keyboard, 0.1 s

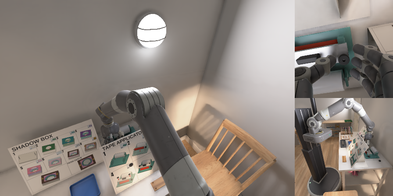R -227 837 555, 1 100 -1, -96 0 -26, 32, tips 0 -29 176, 30 26 178, 0 26 178, -30 26 178. Base. Camera 937, 0 64 77, 100 0 0

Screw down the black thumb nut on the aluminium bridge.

> f1 s1 q12
